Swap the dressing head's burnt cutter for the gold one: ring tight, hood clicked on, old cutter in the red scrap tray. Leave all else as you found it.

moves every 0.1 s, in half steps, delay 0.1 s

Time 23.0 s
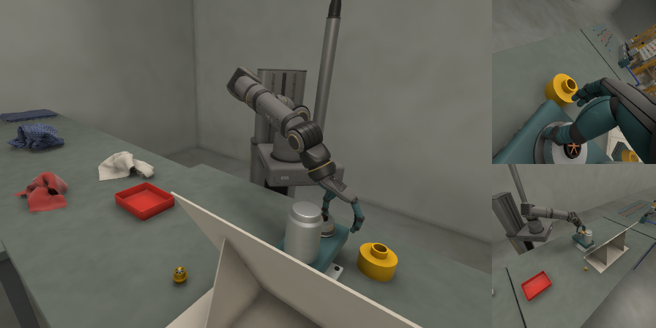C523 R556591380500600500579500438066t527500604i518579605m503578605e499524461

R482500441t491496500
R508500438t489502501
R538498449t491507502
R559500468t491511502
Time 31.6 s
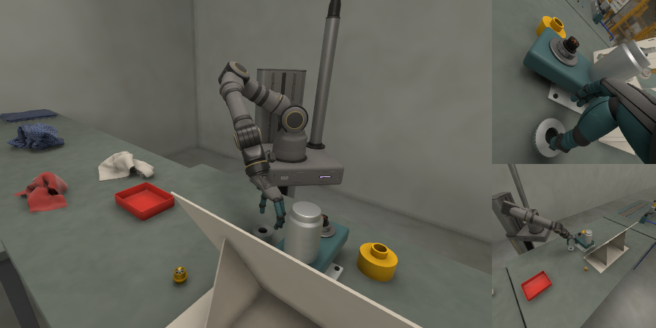C523 R524595392500600500547500412062t512502605i518576606m503577605e495515483

R636426444500530500500t500501500i500501500m500499500
R630440448498528500500t500506500i500497500m500498500e620418442
R612464456498524500500t500501500m500496500
R579496467498518498500t500507500i500491500
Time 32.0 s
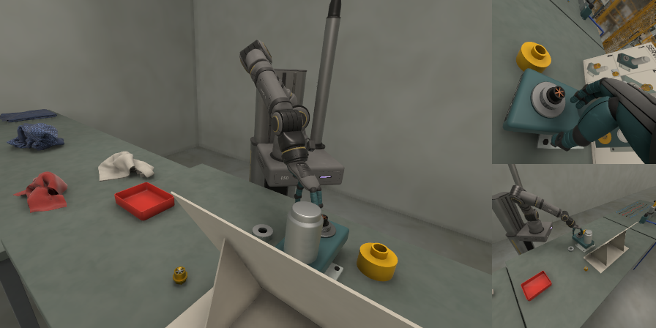C523 R545585383500600500533500406053t513507605i518573606m503572606e513501473

R545526479t500502500i500497500m500495500
R518536491t500502500i500497500m500495500
R504528498t500503500i500497500
hold
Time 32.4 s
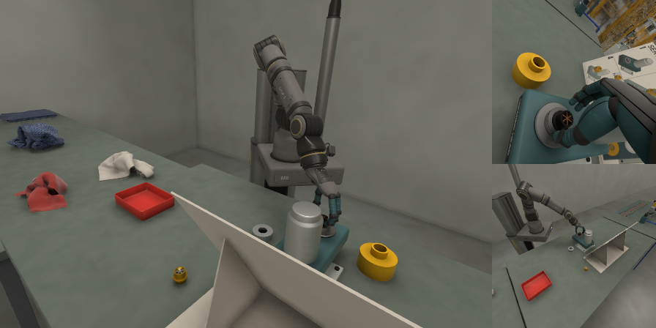C523 R550589381500600500529500404044t513510605i518568606m503566606e520499468

hold
Rt500504499i500496499m500498499
Rt500501500i500500499m500500499
hold
Rt500499500m500501500
Rt500505500i500496501m500496501
hold
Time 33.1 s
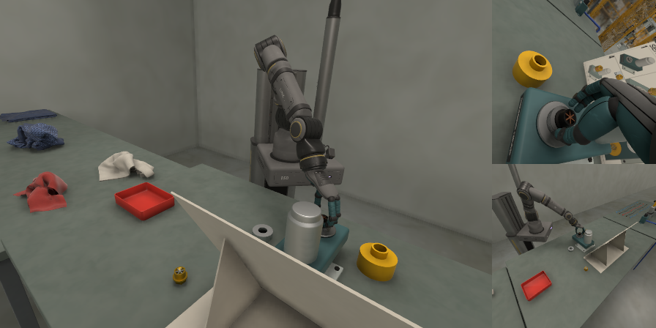C523 R550590381500600500529500404039t513514605i518565605m503565605e520499468

Rt500505500i500495500m500495500
Rt500505500i500493500m500494500
Rt500505500i500493500m500494500
Rt500505500i500494500m500495500
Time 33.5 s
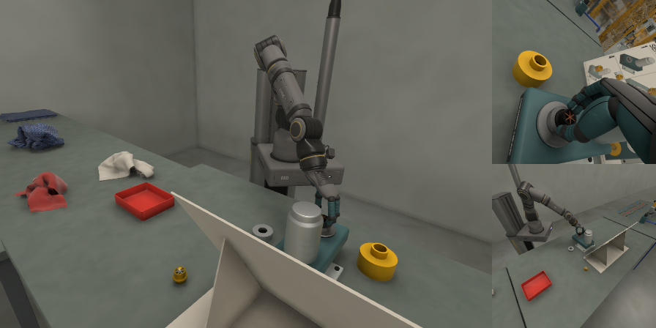C523 R550590381500600500529500404026t513520605i517558606m503558605e520499468

Rt500505500i500493500m500494500
Rt500501500i500498500m500494500
Rm500497499
Rt500508498i500494498m500499499
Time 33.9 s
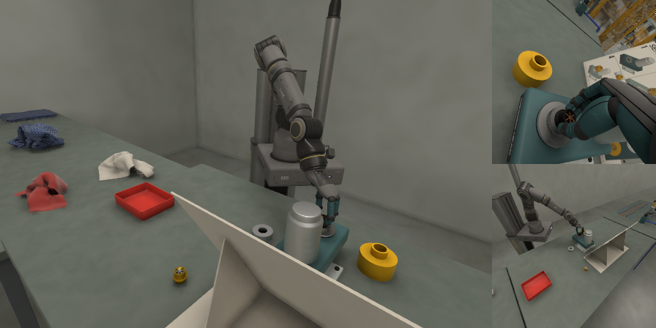C523 R550589381500600500529499404020t513521605i518554606m503553606e520499468

Rt501514496i500491497m501498498
hold
R500488500i499491497m500496498
R500464498
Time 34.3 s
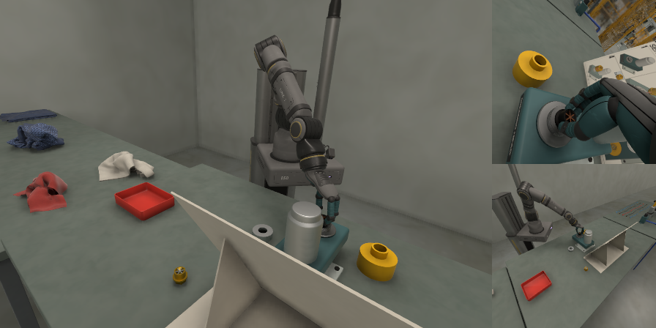C523 R550589381500600500529500404018t513524605i518553606m504554605e520499468

R480450505500506500500
R445448518500514500500t501513496i500490497
R403466535500526500500
R368490550502534500500t501515496i500489497m501495499
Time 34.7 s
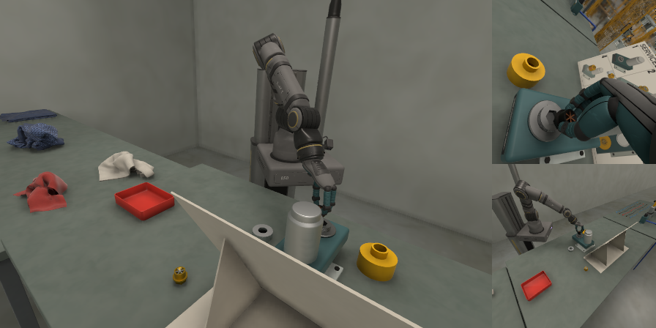C523 R544582383500600499523499403017t513524604i518553606m503553605e519497475

R350508557502540500500t502516495i499488496m501495498
R342518561502544500500
R338520561500544502500
R338520561500546502500
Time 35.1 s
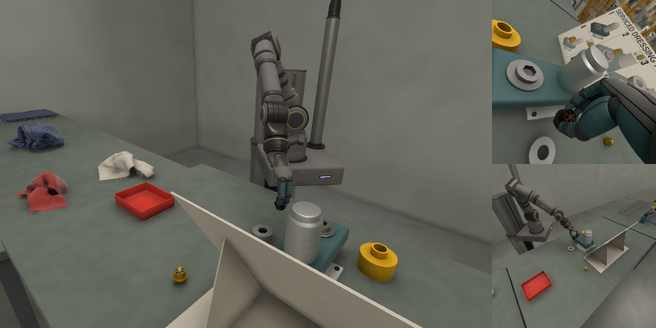C523 R519584393500600500500500400017t513524604i519553606m504553605e518496485

R336520561500544502500e483506541
R338520561502544500500
R336522561502544500500
R338522561502546500500
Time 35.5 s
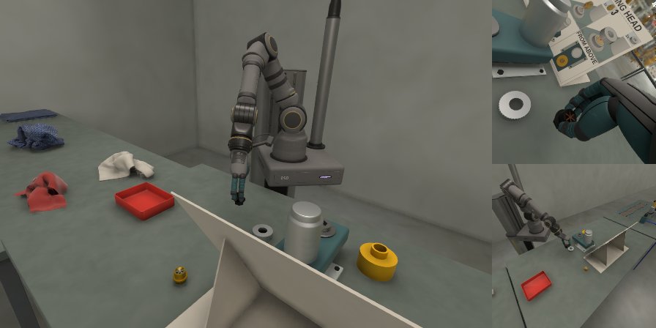C523 R493587403500600500476500403017t513524604i519553606m504553605e514497492

R338520561500546502500
R338520561500546502500
R338520561500544502500
R338520561500544500500
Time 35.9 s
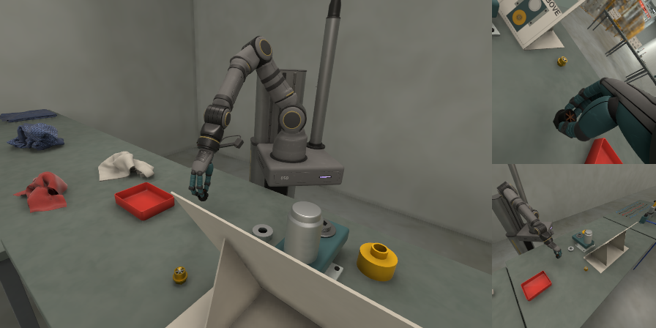C523 R467591413500600500452500412017t513524604i519553606m504553605e509500493

R338520561502544500500
R336520561502546502500e452542496
R342520559502544502500e452546492
R352518553500542502500
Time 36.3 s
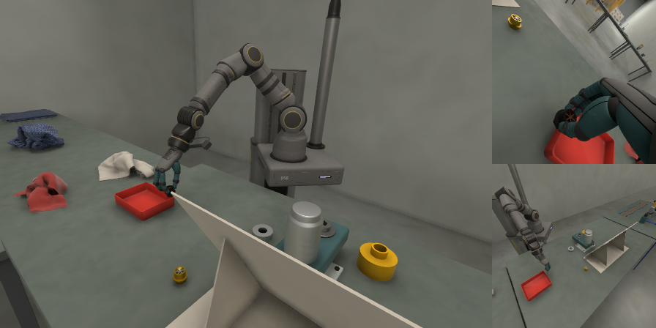C523 R441594423501600500432501427017t513524604i519553606m504553605e502507494

R376516546500534502500
R407516533500526502500t503516495
R441514520500516502500
R470508507
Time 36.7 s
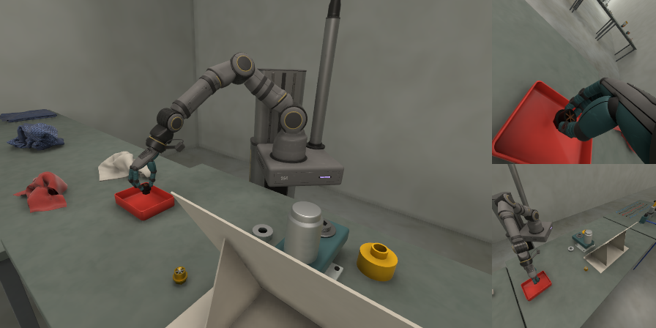C523 R424597430501600500421501439017t513524604i519553606m504553605e496513492

hold
hold
hold
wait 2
R502498498
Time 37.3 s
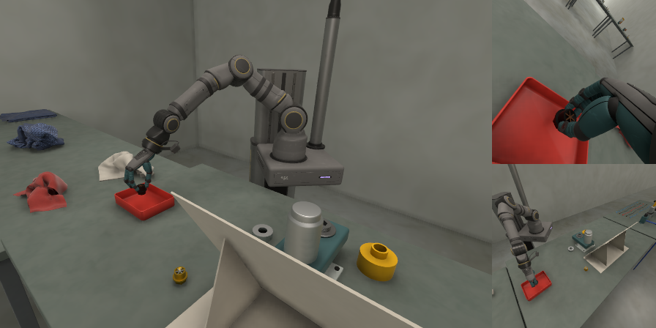C523 R422598430500600500420500440017t513524604i519553606m504553605e495514492

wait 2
R502506498
R502516498
R502526498
R502534498
R500536498
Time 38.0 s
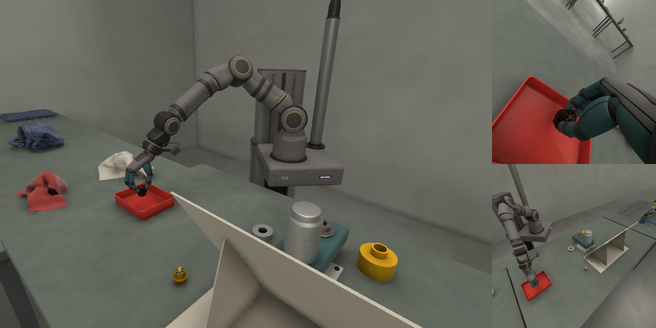C523 R422600430500600500420500440017t513524604i519553606m504553605e494515491

R500536498
R500530498
R502524498
hold
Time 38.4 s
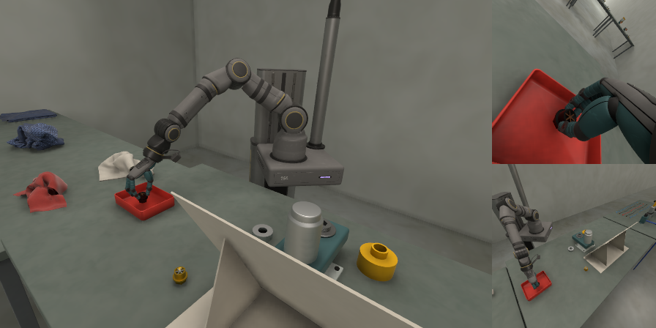C523 R422606430500600500420500440017t513524604i519553606m504553605e493517489

hold
hold
hold
R500500500t502512497i499491497m500496499
Rt501504499i499497499m500499500
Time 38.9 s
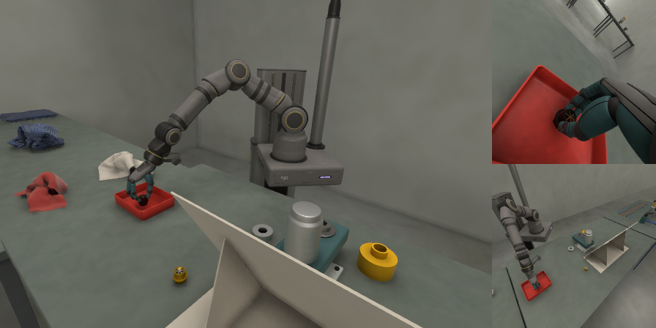C523 R422607430500600500420500440017t513524604i519553606m504553605e493518489

Rt500499500i500501500m500501500
Rt500499500i500501500m500501500
Rt500498500i500502500m500502500
Rt500498500i500502500m500503500
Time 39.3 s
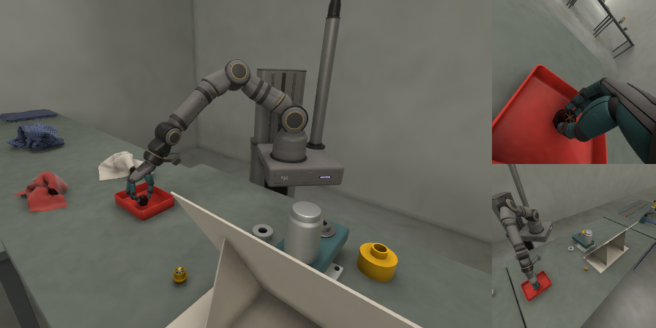C523 R422607430500600500420500440021t513521605i518555606m503554605e493518489

Rt500495500i500507500m500506500
Rt500492500i500509500m500508500
Rt499495500m500507500
hold
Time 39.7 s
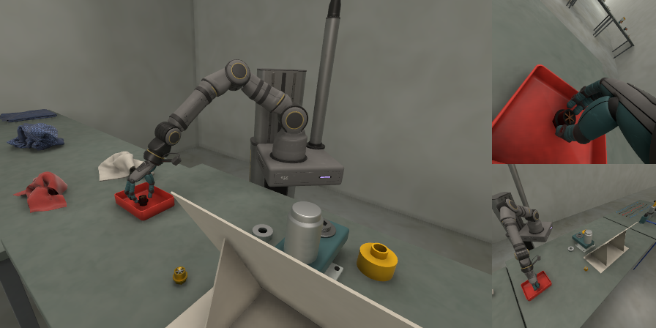C523 R422607430500600500420500440035t513515605i518563606m503562605e493518489

hold
hold
R502494498
R502474498
R504452494
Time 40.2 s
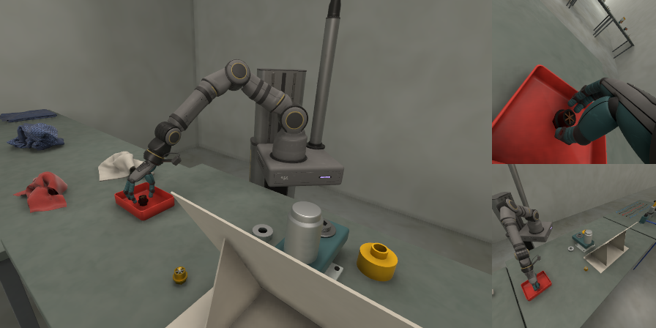C523 R422607430500600500420500440037t513515605i518565606m503564605e493517489

R519438471
R536440439500498500500
R559460402502494500500e526474451
R574480378502492500500
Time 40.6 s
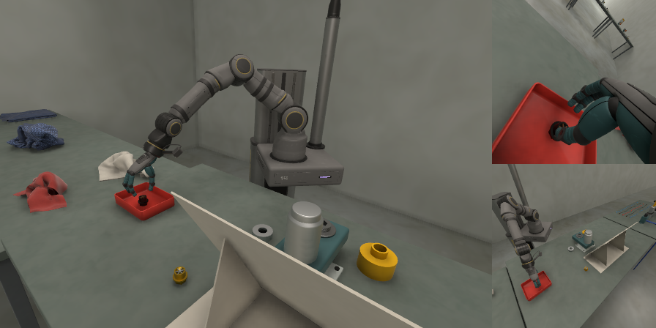C523 R427598423500600500421500439037t513515605i518565606m503564605e497512486

R582496365500490500500
R587504361500490500500
R587506359500490500500
R587506359500490500500t500499500m500501500
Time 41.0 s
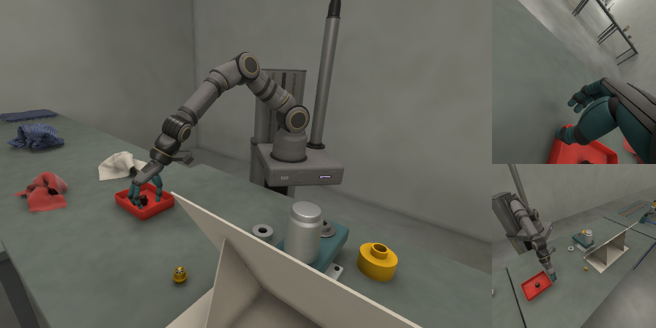C523 R440597401500600500424500435037t513515605i518565606m503564605e501512473

R587504357500492500500
R587504359500492500500e527534419
R589504357500490502500e525542419
R587506361500490502500
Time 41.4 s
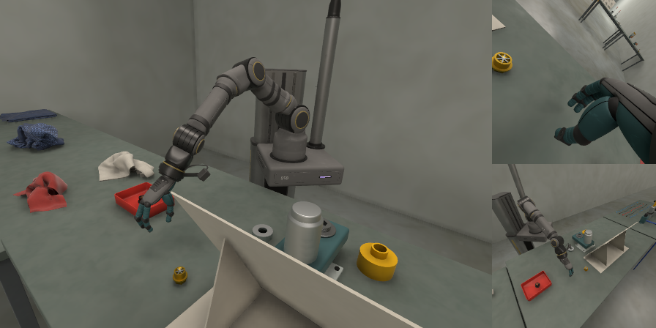C523 R453598378500600501428501431038t512514605i518565606m503565605e505517459

R580504369498490502500
R572506382498492500500
R555510410
R540512437498496500500
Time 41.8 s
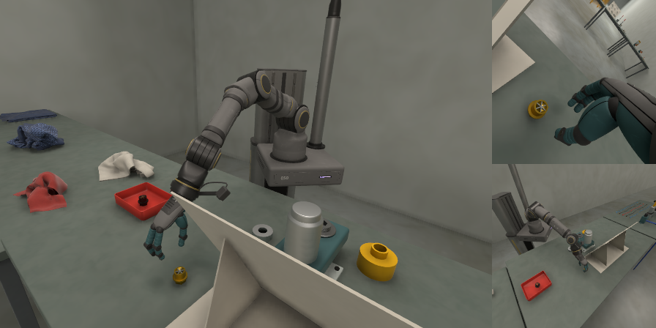C523 R465599358500600501431501428039t513514605i518565606m503565605e509526448

R523510465
R511506484
hold
hold
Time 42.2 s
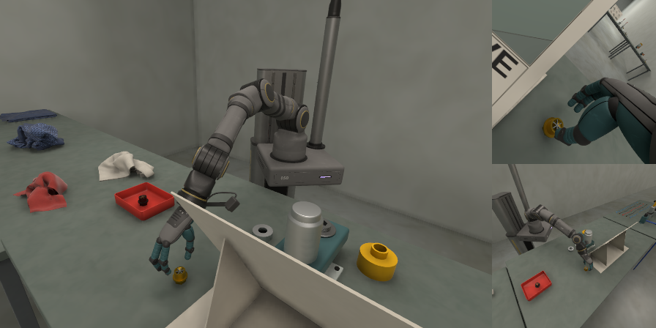C523 R468601354500600500432500427039t513514605i518565606m503565605e510529445

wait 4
R498500502
hold
hold
hold
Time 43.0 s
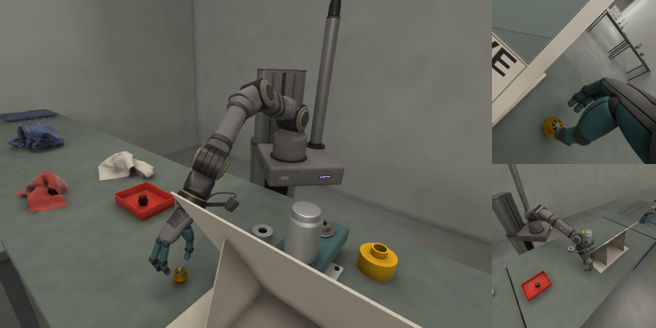C523 R468601354500600500432500427039t513514605i518565606m503565605e510529445

hold
R504508506
R506516510
R506528510
R504532506
R502534502
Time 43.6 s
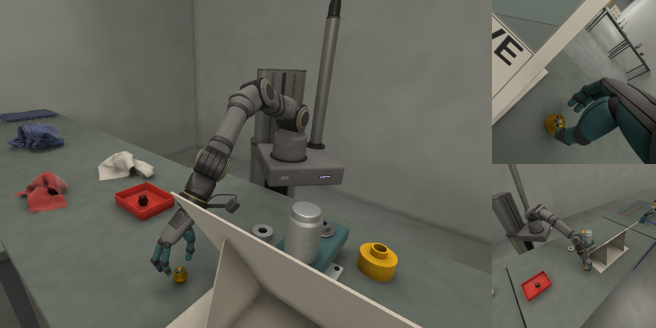C523 R468604355500600500432500427039t513514605i518565606m503565605e510529445

R500528500
R500518500
hold
hold
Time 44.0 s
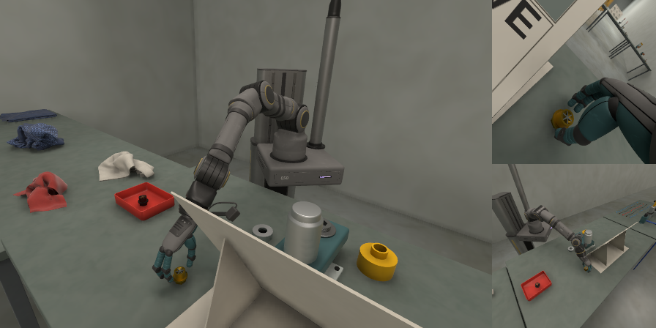C523 R468608356500600500432500427039t513514605i518565606m503565605e510530444

hold
hold
Rt500506500i499493500m500495500
hold
Ri499493500m500495500
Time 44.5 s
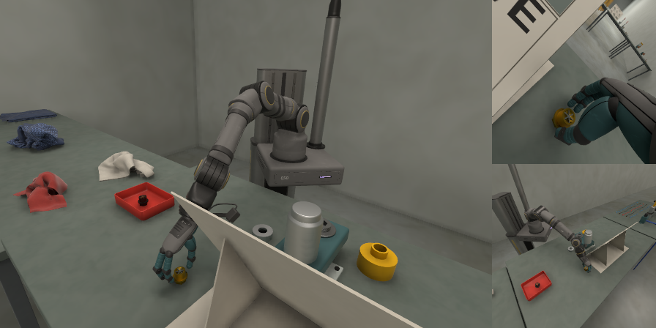C523 R468608356500600500432500427031t513517605i518560606m503561605e510530444

Rt500505500i500492500m500495500
Rt500505500i500493500m500495500
Rt500505500i500492499m500495500
Rt500500499i500497499m500495500
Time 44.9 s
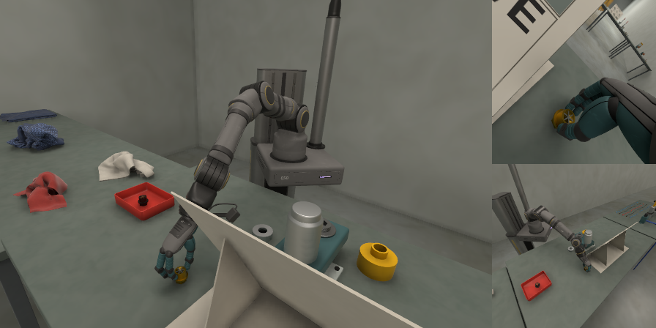C523 R468608356500600500432500427021t513521605i518554606m503556605e510530444

Rm500495500
Rm500495500
Rt500501500m500495500
Rt500500501m500494500
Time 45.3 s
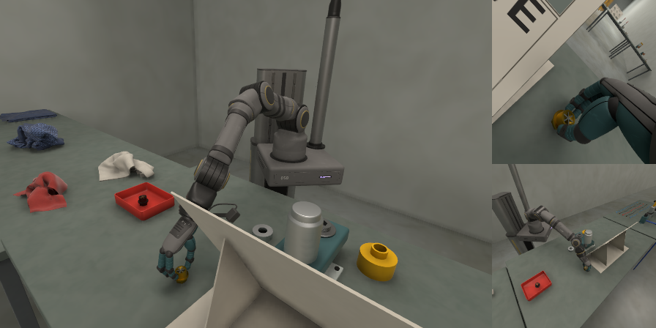C523 R468608356500600500432500427020t512519604i518553606m503550606e510530444

Rt501504500i500497499m500499499
Rt501510498i500494498m500499498
Rt501513497i500493498m500499498
R502488502m500497499
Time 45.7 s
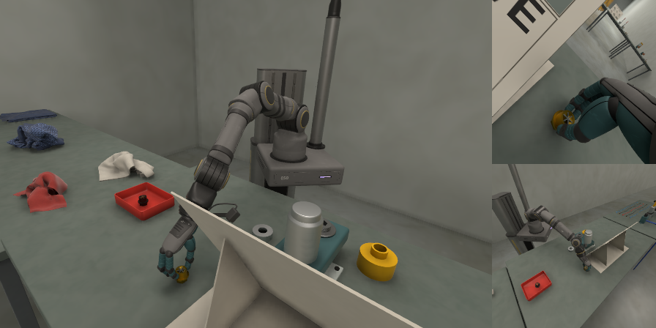C523 R468608356500600500432500427018t513520605i518552605m503550605e510530444

R504464504500498500500t501512497i499492498m500496499
R521446521500490500500
R552438550500476500500i499491497m501495498
R583440583502462500500t501513497i499490497e509384584
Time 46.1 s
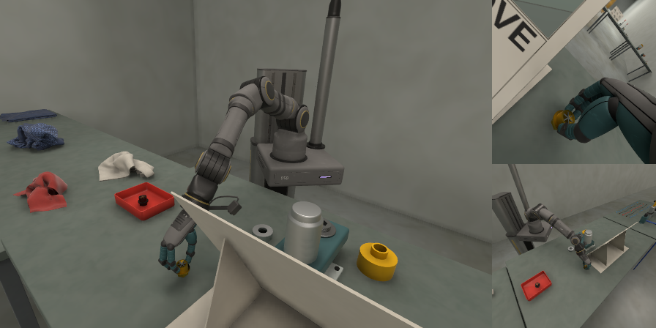C523 R471602358500600500435500424017t513521604i518552606m503550605e511523448

R605442607502452500500t501514496i499489496e517378605
R618444620502448500500t501516496m500495498e520388617
R624444622502444500500i500489496e526402625
R632444610502442500500e524422621
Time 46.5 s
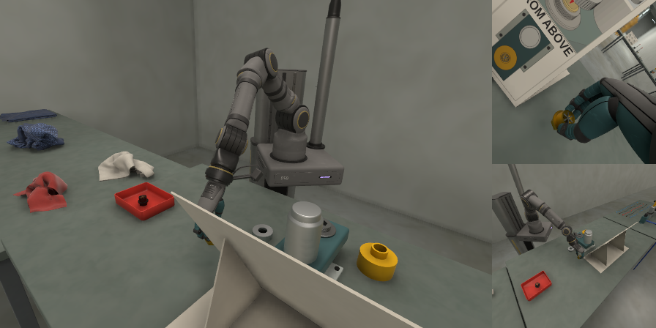C523 R488593375499600499457499410017t513521604i517551605m503549605e514504465

R643442589502440498500
R654444557502440498500
R663444523502440498500
R668444497502440500500
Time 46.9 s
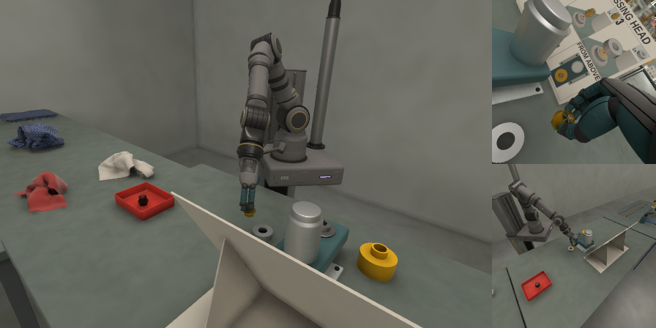C523 R512584387499600499488499401017t512521604i518551605m503549605e518496480

R671444480502442500500
R667448473502444498500e487510482
R659454471502448498500e485516467
R629480476500458498500
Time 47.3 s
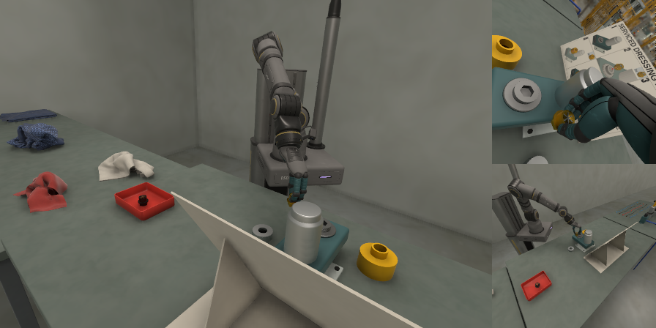C523 R538575383499600500519501402017t512521604i518551605m503549605e518497479

R589522483500470498500
R550554492
R522568497500492498500
R508556498
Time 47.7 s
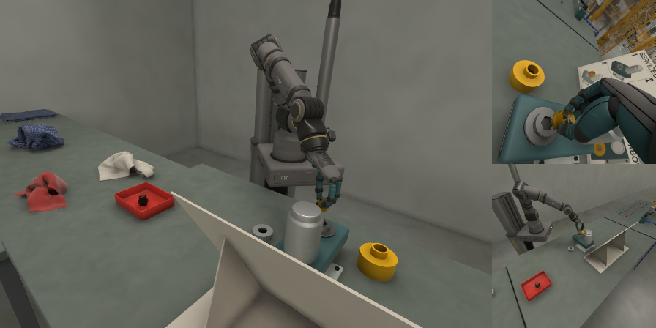C523 R550581381499600501532501405017t512521604i518551605m503549605e518499472

hold
R500514500
hold
hold
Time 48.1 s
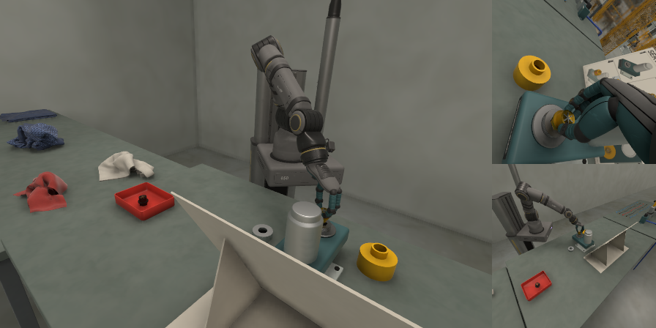C523 R550585381500600500532500405017t512521604i518551605m503549605e518500470

hold
R500502496
R500506492
R500512492
R500514494
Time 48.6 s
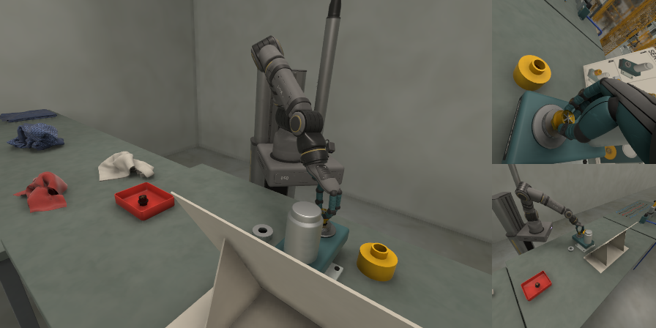C523 R550586380500600500532500405017t512521604i518551605m503549605e518500469

R498514496
R500514498
R498514500
R500512500
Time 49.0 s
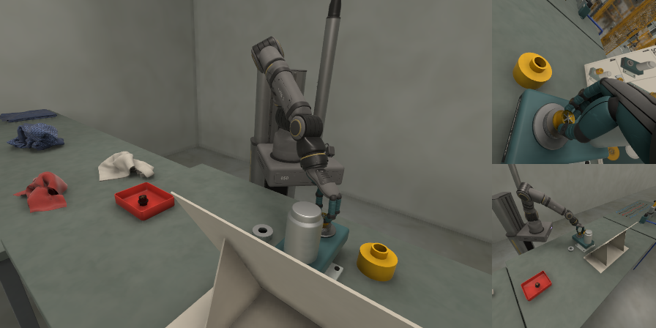C523 R550589380500600500532500405017t512521604i518551605m503549605e518501467

R500508500
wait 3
Rt501508498i499495498m500498499
Rt501500500i500500501m500500501
Rt500499500i500501500m500501500
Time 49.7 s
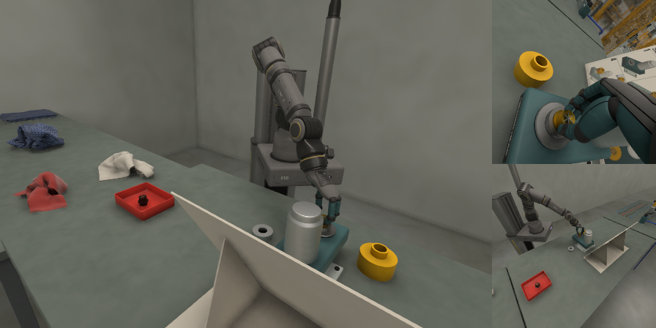C523 R550590380500600500532500405020t512519605i518552606m503550606e519501467

Rt500499500i500502500m500502500
Rt500498500i500502499m500502499
Rt500498500i500503500m500503500
Rt500493500i500510500m500512500
Rt501494500i500510500m500512500
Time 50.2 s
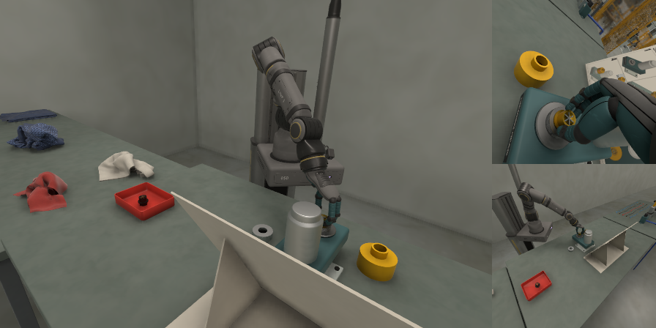C523 R550590380500600500532500405026t512516605i518556605m503555605e519501467

Rt501497500
Rt501501500
hold
Rt500501500
R498488500
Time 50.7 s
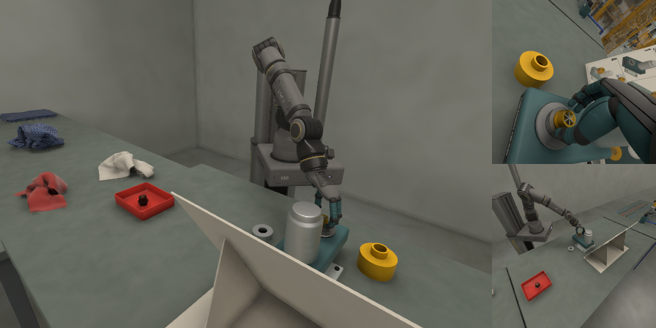C523 R550590380500600500532500405037t513514605i518564605m503564605e519501467

R498464500i499500500
R480456507t500496500i499505500m500505500
R447468522
R411498539500502500500t500495500i500505500m500505500
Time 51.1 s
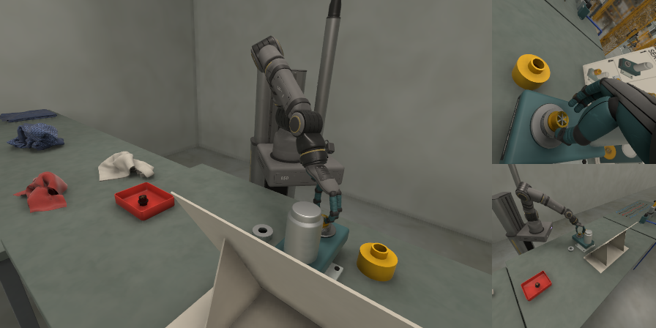C523 R548584381499600500532500405043t513512605i517567605m503567605e517500471

R382528552t500493500i500507500m500507500
R370544556500504500500t500495500i500504500m500504500e424536566
R368552558500504500500t500492500i500508500m500508500
R384558552500504500500t500497500i500503500m500503500
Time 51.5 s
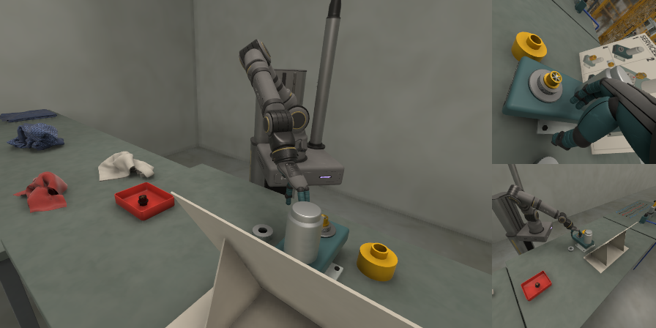C523 R528590390500600500531500405055t513506605i518573605m503573605e505505481

R411564541t500492500i500507500m500507500
R443566526
R470564513
R488552504
